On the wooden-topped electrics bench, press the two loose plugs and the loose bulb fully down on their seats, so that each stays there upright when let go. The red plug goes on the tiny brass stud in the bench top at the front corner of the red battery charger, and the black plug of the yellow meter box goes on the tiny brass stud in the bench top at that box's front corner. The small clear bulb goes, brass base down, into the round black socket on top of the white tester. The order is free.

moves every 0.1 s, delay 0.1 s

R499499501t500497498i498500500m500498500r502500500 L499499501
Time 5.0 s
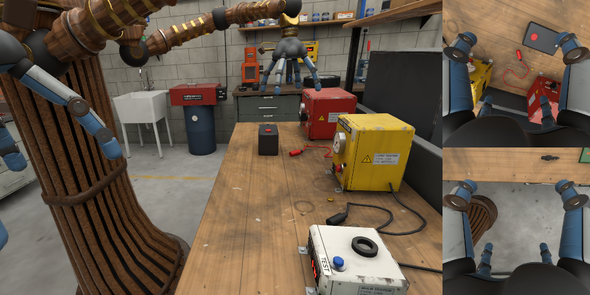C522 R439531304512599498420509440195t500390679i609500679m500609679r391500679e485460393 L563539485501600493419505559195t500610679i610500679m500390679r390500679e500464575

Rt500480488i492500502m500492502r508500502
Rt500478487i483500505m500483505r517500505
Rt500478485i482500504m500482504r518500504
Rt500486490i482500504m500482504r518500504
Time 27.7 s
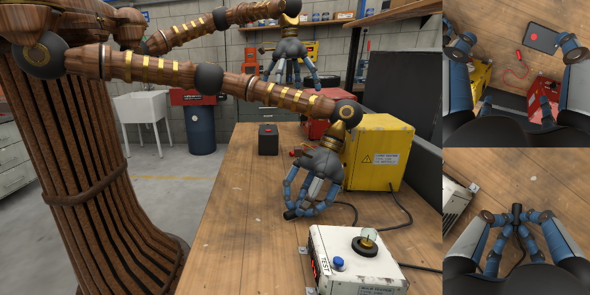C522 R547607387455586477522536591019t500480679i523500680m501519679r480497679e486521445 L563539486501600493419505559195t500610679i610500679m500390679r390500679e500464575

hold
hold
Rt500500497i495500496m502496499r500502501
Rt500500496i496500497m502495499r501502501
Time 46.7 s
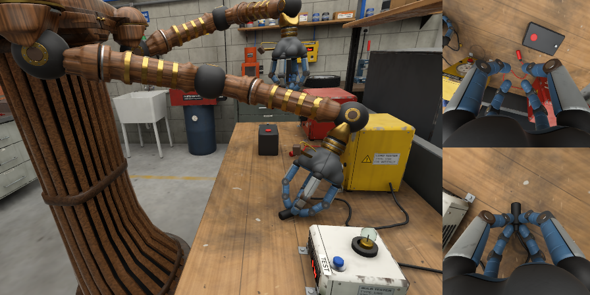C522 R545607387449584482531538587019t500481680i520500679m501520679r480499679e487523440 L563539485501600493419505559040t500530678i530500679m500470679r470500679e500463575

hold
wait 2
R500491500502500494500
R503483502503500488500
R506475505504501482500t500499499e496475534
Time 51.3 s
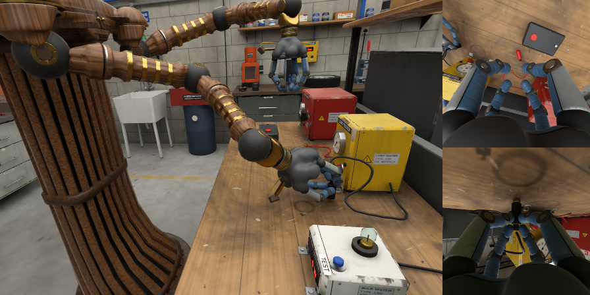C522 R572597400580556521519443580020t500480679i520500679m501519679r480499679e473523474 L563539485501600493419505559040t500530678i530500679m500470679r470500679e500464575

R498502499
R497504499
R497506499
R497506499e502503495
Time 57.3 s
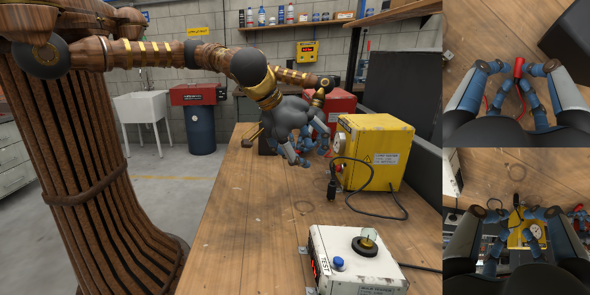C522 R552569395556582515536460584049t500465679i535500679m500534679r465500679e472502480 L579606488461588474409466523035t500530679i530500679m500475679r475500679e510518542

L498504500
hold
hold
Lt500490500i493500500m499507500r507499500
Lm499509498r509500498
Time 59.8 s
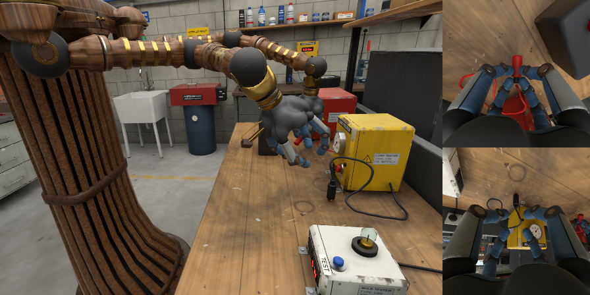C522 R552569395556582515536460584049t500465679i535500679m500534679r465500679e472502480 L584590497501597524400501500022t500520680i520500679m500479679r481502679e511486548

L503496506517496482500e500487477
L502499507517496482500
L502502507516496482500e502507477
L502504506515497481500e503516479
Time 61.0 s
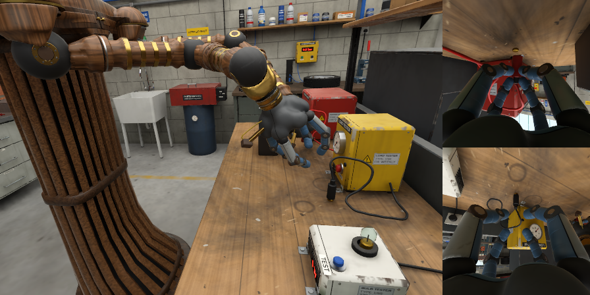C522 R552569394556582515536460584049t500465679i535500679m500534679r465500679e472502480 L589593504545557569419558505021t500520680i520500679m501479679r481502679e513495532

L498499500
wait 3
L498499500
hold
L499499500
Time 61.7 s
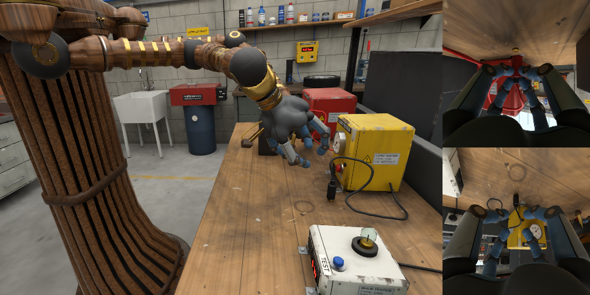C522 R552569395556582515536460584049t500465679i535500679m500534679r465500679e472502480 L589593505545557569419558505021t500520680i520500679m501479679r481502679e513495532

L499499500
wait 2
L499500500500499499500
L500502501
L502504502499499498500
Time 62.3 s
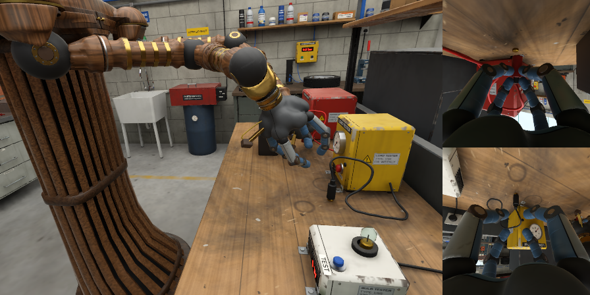C522 R552569395556582515536460584049t500465679i535500679m500534679r465500679e472502480 L589594505545557569419559504021t500520680i520500679m501479679r481502679e513496532

L503504503499498497500
L503504504499498496500
L502504503499498497500
L501504503500499498500
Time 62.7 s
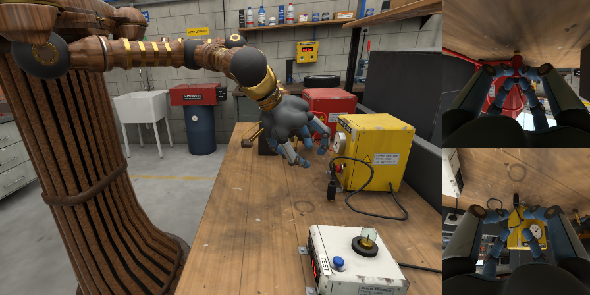C522 R552569395556582515536460584049t500465679i535500679m500534679r465500679e472502480 L591596507545556569422562501021t500520680i520500679m501479679r481502679e513499532

L501503502500499498500
L501501502
L501499502
L501498503500500499500
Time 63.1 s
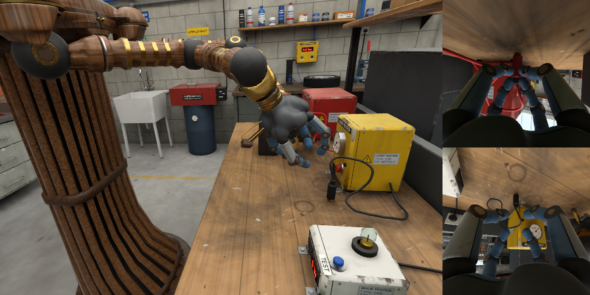C522 R552569395556582515536460584049t500465679i535500679m500534679r465500679e472502480 L592598508546555570423563501021t500520680i520500679m501479679r481502679e513500532

L501499503
L500499502
L500499501t500499499
L499499499
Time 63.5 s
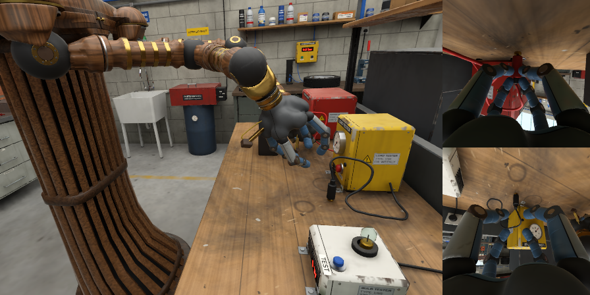C522 R552569395556582515536460584049t500465679i535500679m500534679r465500679e472502480 L592597509546555570423564501021t500520679i520500679m501479679r480501679e513500533

L497499497t500499499
hold
L498499498
L498501499
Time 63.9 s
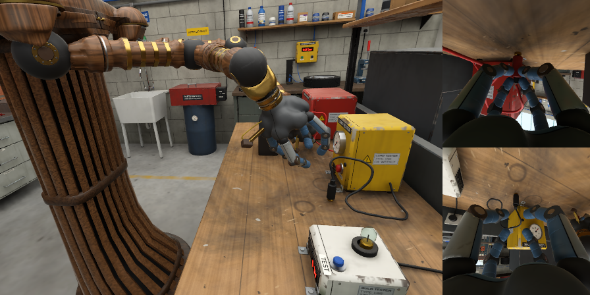C522 R552569395556582515536460584049t500465679i535500679m500534679r465500679e472502480 L592598508546555570423564501020t500519678i520500679m500479679r480501679e513500532

L498503499
L498505498
L498506498
L497507498t500501501
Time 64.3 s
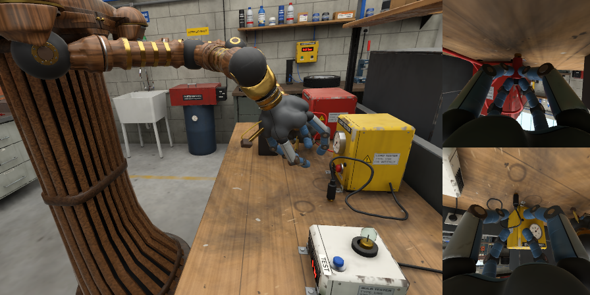C522 R552568395556582515536460584049t500465679i535500679m500534679r465500679e472502480 L592599507546554570423564501022t500519678i520500679m499478680r477498680e513501531

L497508499r506503498
L498509499m500504498r507504497e499516500
L498510500m501505498r508506497e499519503
Lm501506498r507504497
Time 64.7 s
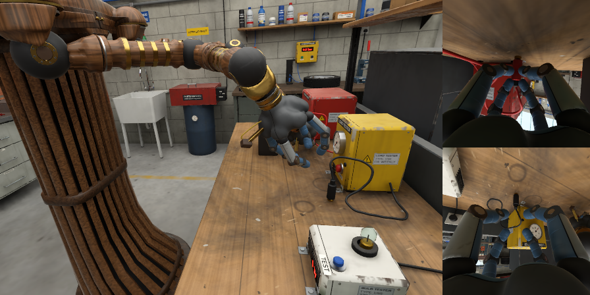C522 R552569394556582515536460584049t500465679i535500679m500534679r465500679e472502480 L591600507546554571423564501025t500520679i520500679m497476681r475495681e512505532

hold
hold
L499502501
L500498502
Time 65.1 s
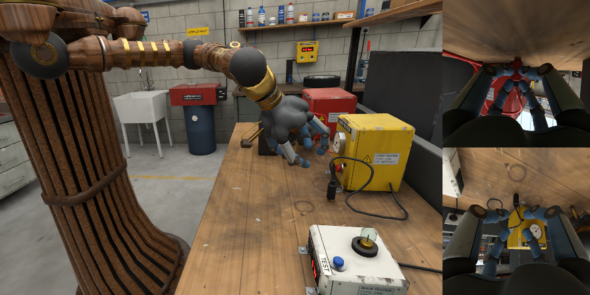C522 R552569394556582515536460584049t500465679i535500679m500534679r465500679e472502480 L591600507546554570423564501024t500520679i520500679m497476681r475496681e512505532

L500496503
L499496502r507502498
L499497501m498503499r505500498
L499497501
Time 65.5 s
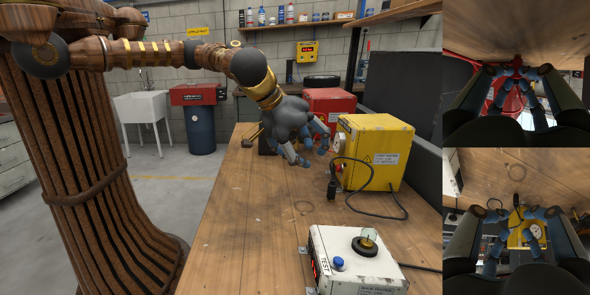C522 R552569395556582515536460584049t500465679i535500679m500534679r465500679e472502480 L592599508546555570423564501022t500520679i520500679m500479680r478499680e512504534

L499496501m496502500
L499496500r503498499
L499496500
hold
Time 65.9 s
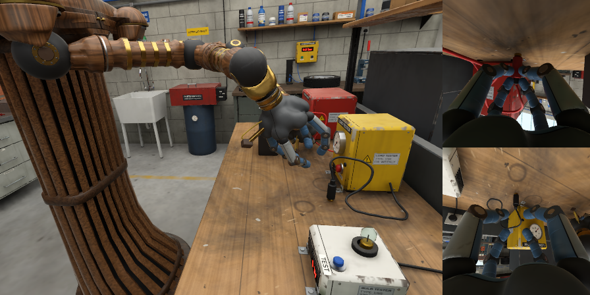C522 R552569395556582515536460584049t500465679i535500679m500534679r465500679e472502480 L592598508546555570423564501021t500520679i520500679m500480680r479500680e513503534

hold
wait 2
L499497500
hold
hold
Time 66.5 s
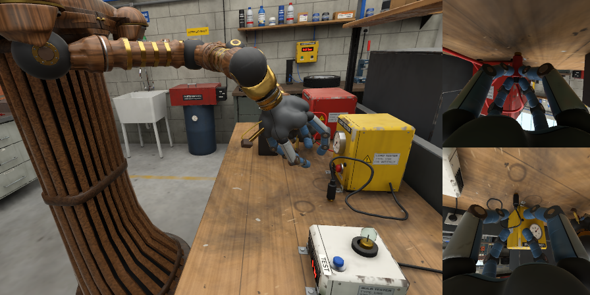C522 R552569395556582515536460584049t500465679i535500679m500534679r465500679e472502480 L592597508546555570423564501021t500520679i520500679m500479681r479500680e513503535

hold
hold
L498497500
hold
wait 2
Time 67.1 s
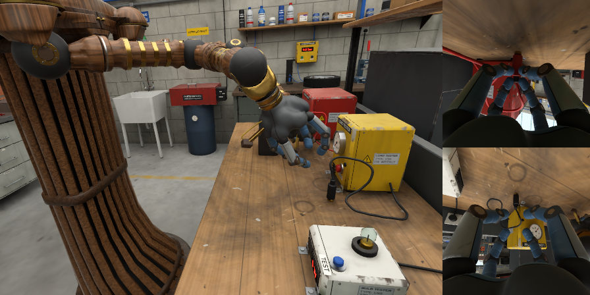C522 R552569395556582515536460584049t500465679i535500679m500534679r465500679e472502480 L592597508546555570423564501021t500520679i520500679m500479681r479500680e513503535

L499498499
L499497499
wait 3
Lt500504500i505500500m500496498r496500499
Lt500510500i510500500m500489497r489500499
Lt500514500i514500500m500483497r483500499
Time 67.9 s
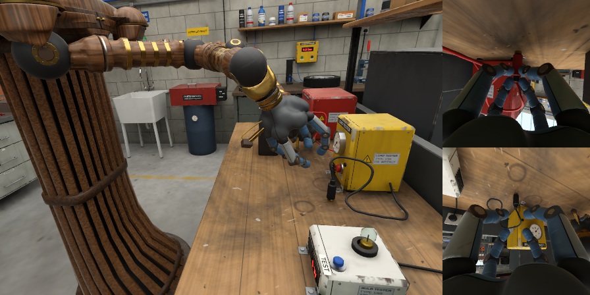C522 R552569395556582515536460584049t500465679i535500679m500534679r465500679e472502480 L592597508546555570423564501025t500523679i522500679m500478679r477500679e513503535

Lm500487500r488500500
Lm500494501r495500500
Lm500500501
L496496496
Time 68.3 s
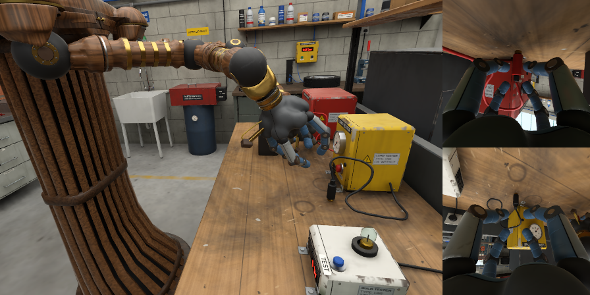C522 R552569395556582515536460584049t500465679i535500679m500534679r465500679e472502480 L592597508546555570423564501051t500535679i534500679m500464678r465500678e513503535

L490490489
L485482481499500501500e500489490
L482474475497500502500
L483467475494500504500
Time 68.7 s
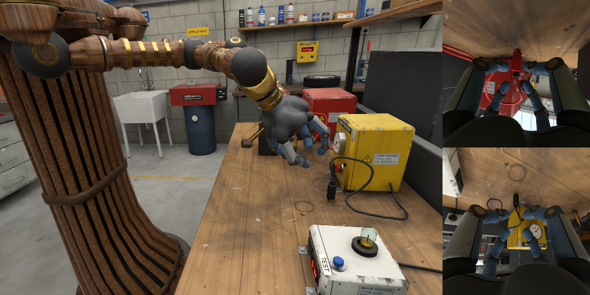C522 R552569395556582515536460584049t500465679i535500679m500534679r465500679e472502480 L588592502546556569423563500050t500535679i534500679m500465678r465500678e513497533

L485465479491499507500
L489465485490499508500e499480513
L491469489490500508500e499480512
L492474491491499506500
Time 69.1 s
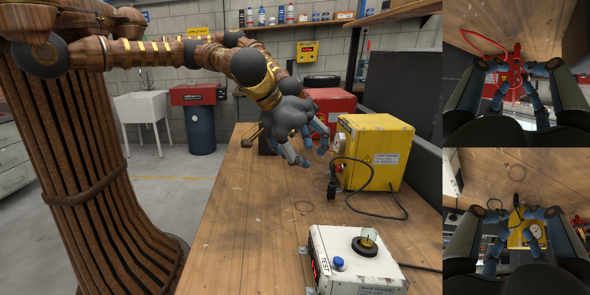C522 R552569395556582515536460584049t500465679i535500679m500534679r465500679e472502480 L582576493539570559416554491050t500535679i534500679m500465678r465500678e512487539

L494479492493499505500
L496487495495500504500
L498493497
hold
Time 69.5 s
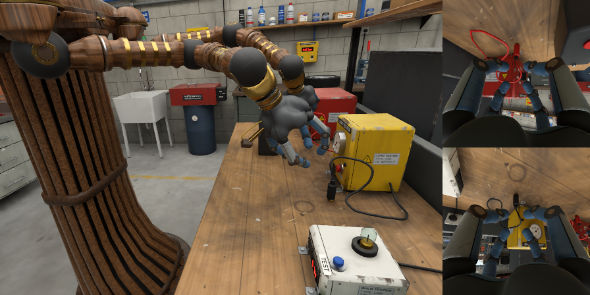C522 R552569395556582515536460584049t500465679i535500679m500534679r465500679e472502480 L580571491535577554414549487050t500535679i534500679m500465678r465500678e512484542

hold
L498499500
hold
hold
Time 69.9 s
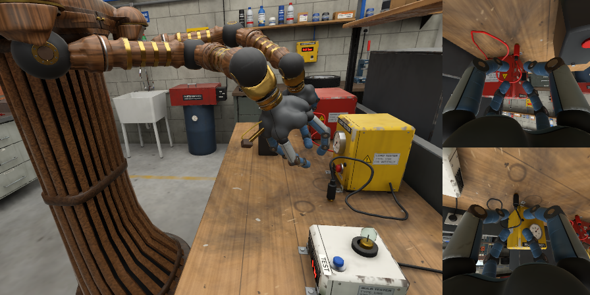C522 R552569395556582515536460584049t500465679i535500679m500534679r465500679e472502480 L580570491535577554414549487050t500535679i534500679m500465678r465500678e512484542

hold
hold
hold
hold
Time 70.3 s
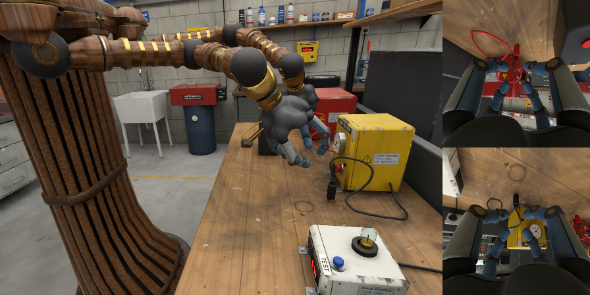C522 R552569395556582515536460584049t500465679i535500679m500534679r465500679e472502480 L580570491535577554414549487050t500535679i534500679m500465678r465500678e512484542

hold
hold
hold
hold
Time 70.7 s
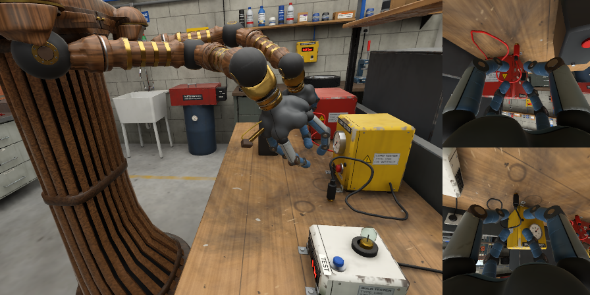C522 R552569395556582515536460584049t500465679i535500679m500534679r465500679e472502480 L580570491535577554414549487050t500535679i534500679m500465678r465500678e512484542

done
